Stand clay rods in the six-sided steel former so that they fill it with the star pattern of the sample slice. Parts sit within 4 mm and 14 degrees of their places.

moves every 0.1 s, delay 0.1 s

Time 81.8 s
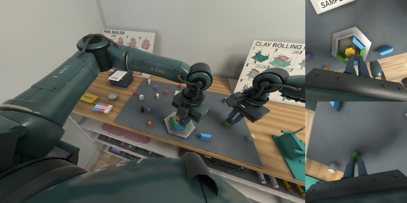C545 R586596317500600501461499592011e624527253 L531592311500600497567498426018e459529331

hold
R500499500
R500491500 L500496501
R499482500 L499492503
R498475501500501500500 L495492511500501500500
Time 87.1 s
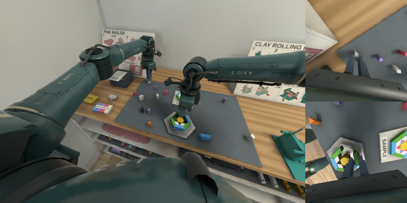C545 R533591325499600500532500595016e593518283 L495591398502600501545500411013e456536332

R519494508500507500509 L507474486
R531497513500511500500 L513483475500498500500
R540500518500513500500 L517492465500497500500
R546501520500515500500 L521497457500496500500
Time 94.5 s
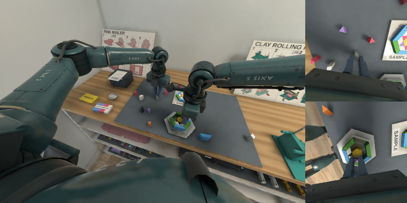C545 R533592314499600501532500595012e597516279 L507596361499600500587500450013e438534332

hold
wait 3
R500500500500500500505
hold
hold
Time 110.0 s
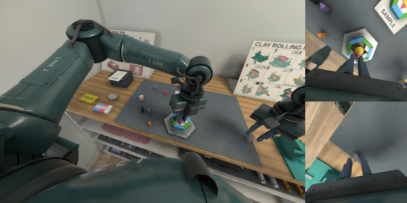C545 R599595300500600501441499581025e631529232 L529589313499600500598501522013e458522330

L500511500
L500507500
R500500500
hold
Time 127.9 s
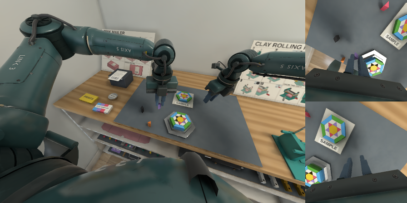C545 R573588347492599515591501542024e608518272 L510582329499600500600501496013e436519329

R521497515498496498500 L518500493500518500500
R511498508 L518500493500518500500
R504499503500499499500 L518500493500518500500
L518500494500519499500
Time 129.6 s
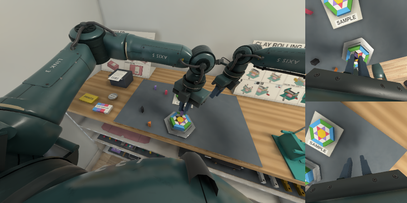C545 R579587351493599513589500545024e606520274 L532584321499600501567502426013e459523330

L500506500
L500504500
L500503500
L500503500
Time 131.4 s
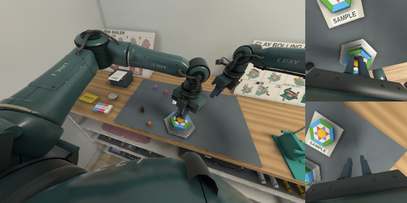C545 R579587351493599513589500545024e606520274 L532592321498600501568502426013e459527331

hold
L500499500501500500505
hold
L500500500500500500500
hold
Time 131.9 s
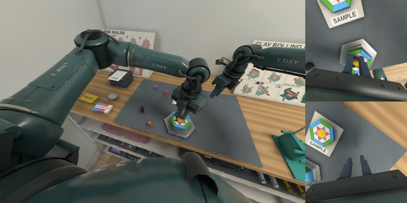C545 R579587351493599513589500545024e606520274 L532592321498600502568502426018e459527331

L500498501
L499493501
L495492506
L489494514500502500500
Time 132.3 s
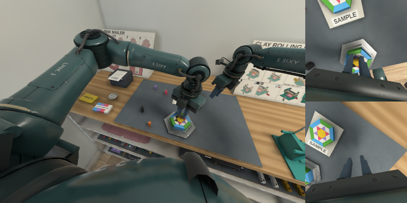C545 R579587351493599513589500545024e606520274 L532590322499600501568502426018e458526331

L481496524500503500507
L474498533500503500500
R496500501 L469500538500504500500e469501501
R491500503 L468501540499504500500e471502500
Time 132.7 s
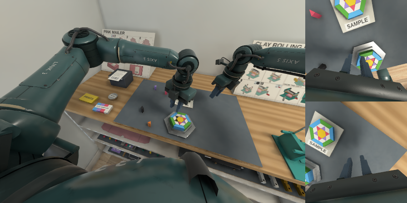C545 R579587351493599513589500545024e606520274 L522589334499600501564502423025e446526332

R480500507 L468500541500504500500e472501498
R468500511 L468501541500504500500
R458500514e472499520 L468500541500504500500
R452500516e465498523 L467500541500505500500
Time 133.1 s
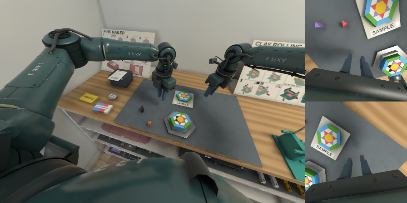C545 R568587355493599513589500545024e597520280 L508589352499600500559501420025e435527331

R449500517 L466500541500505500500
R449500517 L467500541500504500500
R449500517 L468499541501504500500
R449501517 L467499542501504500500
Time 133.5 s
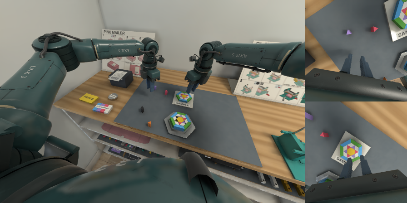C545 R545587362493599512589500545024e579522290 L493589370500600500554500416025e429530330

R451503516 L469498539500504500500
R455505515 L472495536500504500500
R464507512 L477493529500504501500
R477506508 L485494519
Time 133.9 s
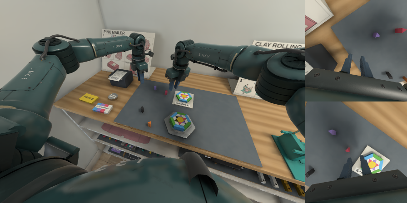C545 R524589369493599512589501545024e558529295 L480587387500600499549499413025e431531331

R488504505 L493496510501501500500
L498498504
hold
R500500500
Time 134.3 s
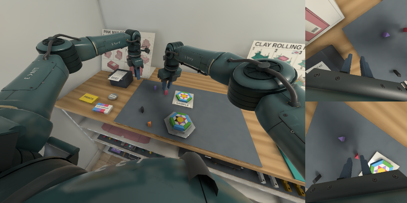C545 R519591370493599512589501545024e553532295 L477586391500600500547500412025e432531331

hold
R500502500
R500506500
R500510500
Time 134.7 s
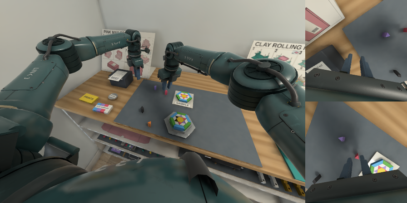C545 R519591370493599512589501545024e553532295 L477586391500600500547500412025e432531331

R500510500
R500508500
R500505500
hold
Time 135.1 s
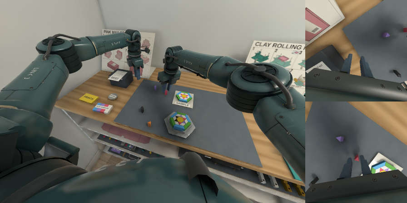C545 R519595370493599512589501545024e553534295 L477586391500600500547500412025e432531331

R500501500
R500500500500500500487
hold
hold
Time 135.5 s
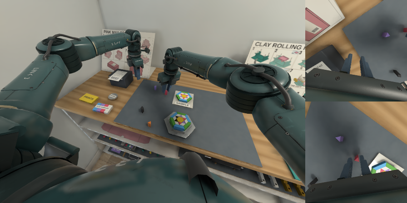C545 R519596370493599512589501545014e553534295 L477586391500600500547500412025e432531331

R500500500
R500500500500500500497
hold
R500500500500500500496
R500500500500500500509
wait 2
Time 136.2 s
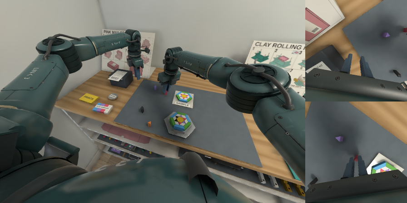C545 R519596371493599512589501545012e553534295 L477586391500600500547500412025e432531331

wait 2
R500491500
R500482500
R501474497500499500500
R502471493500497500500
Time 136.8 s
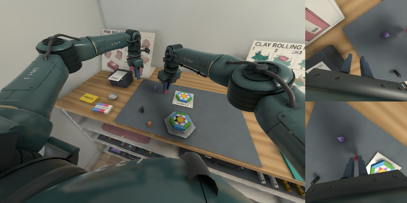C545 R519590370493599512589500546012e554530295 L477586391500600500547500412025e432531331

R503477485500493500500
R503487476499489500500
R505495469499486500500
R505499464500485501500e537479489 L501500500
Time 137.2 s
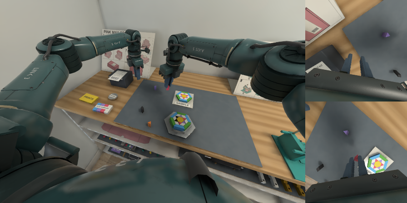C545 R521582362492599512582500557012e567521292 L477586391500600500547500412025e432531331

R505500462500484501500e535482487 L507500498
R505500462499483500500 L516500494
R505500462499483500500 L530501490
R506500462499483500500 L542502486
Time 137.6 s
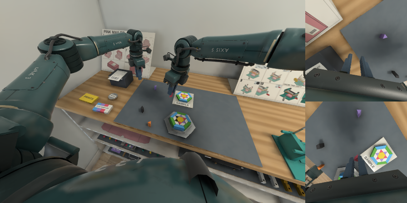C545 R523581346489599510566500575012e582514286 L482586389500600500547500412025e435530331

R506501462499483500500 L548507484
R505501462500484500500 L546512485
R504502465500485500500 L533512489
R504503469499486500500 L521509493
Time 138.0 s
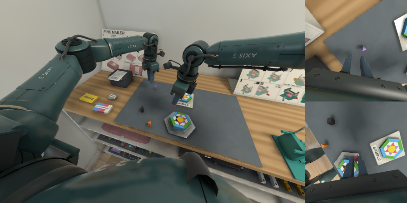C545 R525582329487599507545499589012e592512280 L501589383499600500547500412025e446532333

R503503478499490500500 L509505497
R502503487499494500500 L503502499
R501502494
R500501498500499500500
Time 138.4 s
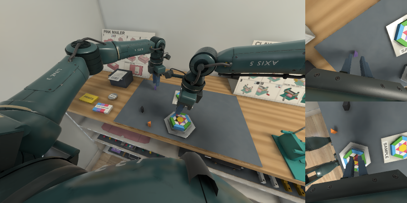C545 R527583321486599505533500594012e596512278 L505591381500600500547500412025e448533333

R500500500
hold
L499501500
R500503500 L499504500
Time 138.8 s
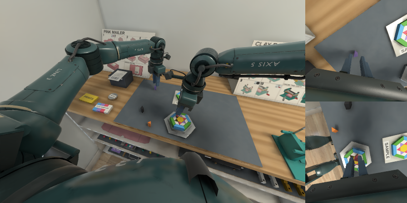C545 R527583320486599505532500595012e596512278 L505591381500600500547500412025e448533333

R500506500500501501500 L500508500
R500507500 L500509500
R500505500 L500508500
R500504500 L500506500
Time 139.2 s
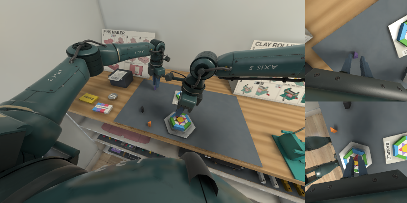C545 R527586320486599505533500594012e596513279 L505595381500600500547500412025e448535333

R500503500 L500504500
R500502500
hold
hold
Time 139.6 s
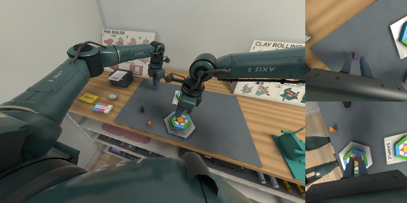C545 R527587320486599505533500594012e596514279 L505596381500600500547500412025e448535333

L500500500500500500487
hold
hold
hold
L500500500500500500497
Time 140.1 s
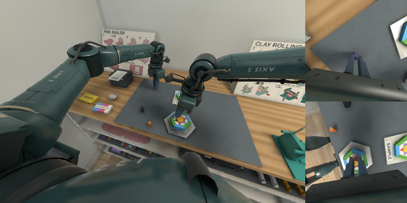C545 R527586320486599505533500594012e596514279 L505596381500600500547500412013e448535333

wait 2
R500503500 L500500500500500500496
R500506500 L500500500500500500509
R500508500
R500508500
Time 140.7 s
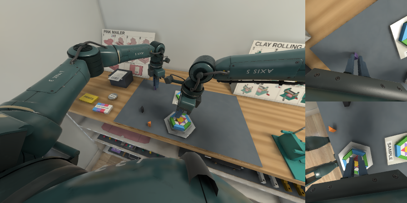C545 R527589320486599505533500594012e596515279 L505596381500600500547500412013e448535333

R500507500
R500506500
hold
hold
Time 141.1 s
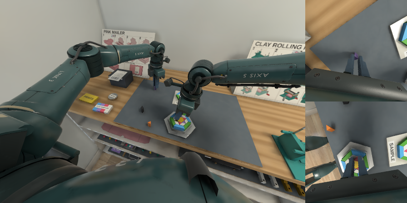C545 R527591320486599505533500594012e596516280 L505596381500600500547500412013e448535333

hold
R500500500500500500510
R500500500500500500505
hold
hold
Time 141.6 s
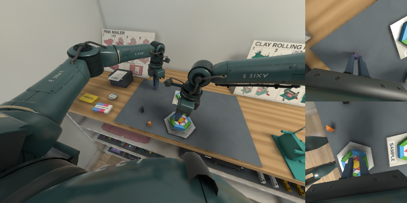C545 R527591320486599505533500594017e596516280 L505596381500600500547500412013e448535333

R500498500 L500495500
R501495500 L500487500
R507492498 L501478498
R516492495499500499500e510492490 L502471495e499482498
